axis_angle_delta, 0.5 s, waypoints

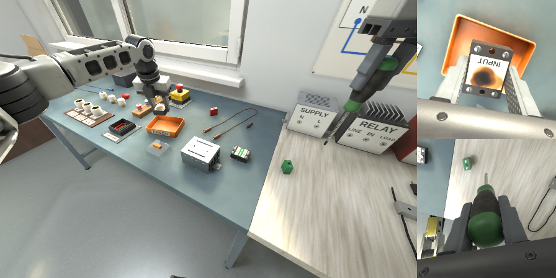R 432 -259 288, 0 0 -100, 11 -99 0, 29. L 613 247 98, 17 -1 -98, -2 -100 1, 43. Base. Head 6 42. Camera 123 9 397, 74 8 -67, 11 -99 0

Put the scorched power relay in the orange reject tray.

right position: 0.0 0.0 0.0; gripper: 1.9
left position: -0.2 -0.5 -3.7; rotation: 0.01 -0.13 -0.99 1.2; gripper: 3.3
